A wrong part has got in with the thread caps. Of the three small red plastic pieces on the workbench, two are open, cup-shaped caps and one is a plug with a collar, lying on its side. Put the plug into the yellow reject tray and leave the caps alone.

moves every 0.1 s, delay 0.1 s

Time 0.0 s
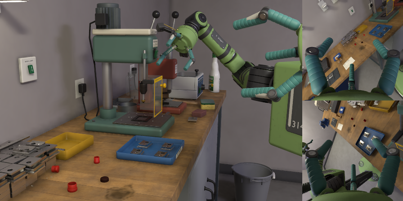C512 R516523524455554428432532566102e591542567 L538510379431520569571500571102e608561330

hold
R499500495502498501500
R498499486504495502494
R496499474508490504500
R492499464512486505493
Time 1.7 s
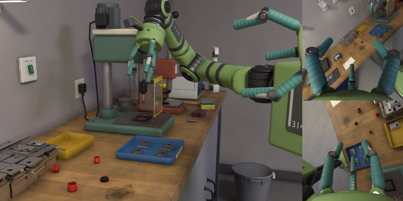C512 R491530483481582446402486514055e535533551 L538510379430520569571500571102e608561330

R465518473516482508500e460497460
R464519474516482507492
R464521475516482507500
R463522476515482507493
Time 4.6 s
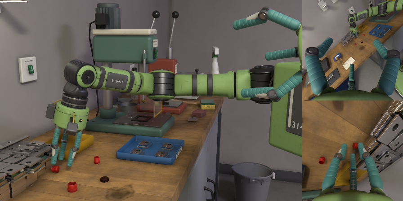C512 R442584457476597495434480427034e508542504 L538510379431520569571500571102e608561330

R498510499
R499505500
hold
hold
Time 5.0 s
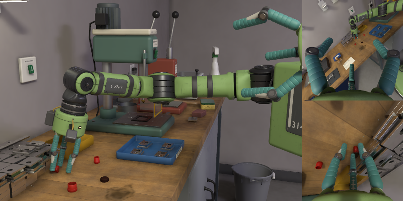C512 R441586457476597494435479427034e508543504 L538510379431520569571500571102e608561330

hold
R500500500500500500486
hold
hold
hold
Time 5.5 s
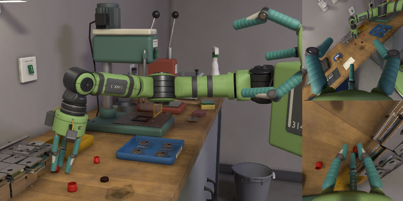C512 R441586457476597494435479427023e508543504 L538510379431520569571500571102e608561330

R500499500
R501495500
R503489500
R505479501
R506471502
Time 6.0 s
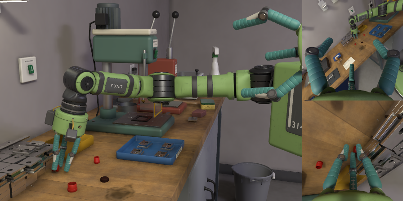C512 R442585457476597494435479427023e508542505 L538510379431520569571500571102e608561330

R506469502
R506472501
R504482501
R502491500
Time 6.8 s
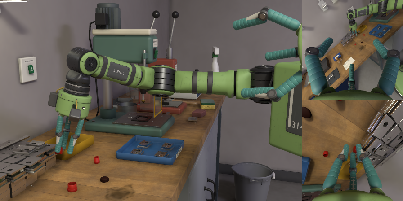C512 R444574458476597494435479427023e508538505 L538510379431520569571500571102e608561330

R506480514509497498500
R504477533515495498500
R499483552519493497500
R491494566521492496500
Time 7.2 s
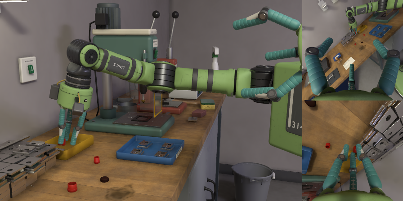C512 R445568466478597506438491422023e508534506 L538510379431519569571500571102e608561330

R487505572522491496500
R485515572523491496500
R486522569522491496500
R487528560519493497500
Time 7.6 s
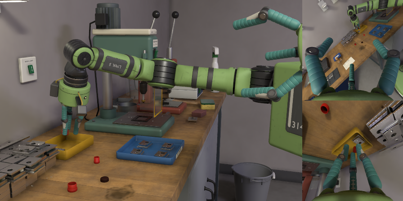C512 R441571489481594527446513417023e509533510 L538510379431520569571500571102e608561330

R489533549514495498500
R492533534508497499500
R494531521
R497523511
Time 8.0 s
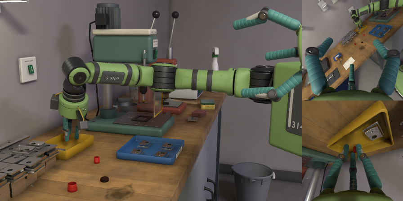C512 R438581502481591538451525417023e510537513 L538510379431520569571500571102e608561330

R498515505
R499508502
hold
hold
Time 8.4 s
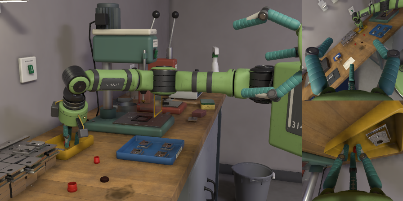C512 R437585503481590538451525417023e510539514 L538510379431520569571500571102e608561330

hold
R500500500500500500506
hold
R500500500
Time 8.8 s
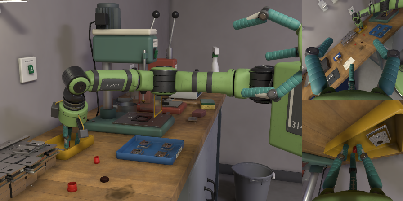C512 R437586503481590538451525417029e510539514 L538510379431520569571500571102e608561330

hold
R500499500
R501493498
R502485496
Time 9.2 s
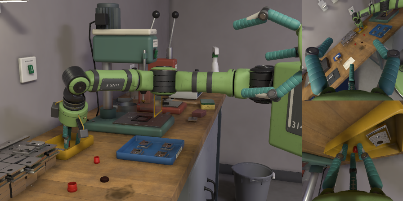C512 R437585503481590538451525417029e510539514 L538510379431520569571500571102e608561330

R503472492
R505461490500500500523
R506450487
R508445486500500500540
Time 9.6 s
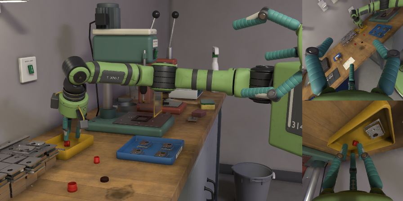C512 R439574501481591538451525417043e510534512 L538510379431520569571500571102e608561330

R507447487500500500527
R506455489
R504471493
hold
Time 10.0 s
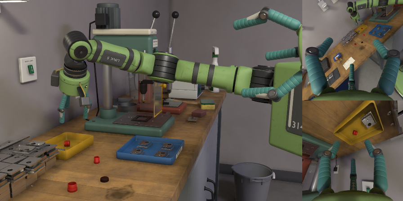C512 R441559497481591538451524416070e510527509 L538510379431520569571500571102e608561330

hold
hold
hold
hold
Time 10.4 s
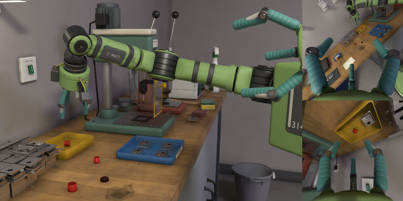C512 R441558496481591538451525417070e510526508 L538510379431520569571500571102e608561330

hold
R500500500
hold
hold
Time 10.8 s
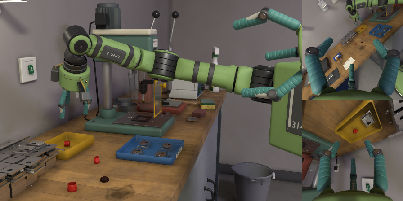C512 R441558496481591538451525417070e510526508 L538510379431520569571500571102e608561330

hold
hold
hold
hold
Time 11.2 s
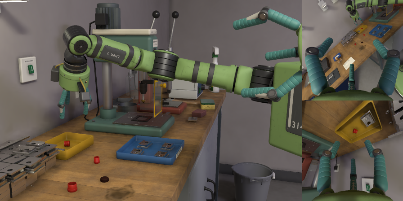C512 R441558496481591538451525417070e510526508 L538510379431520569571500571102e608561330

done
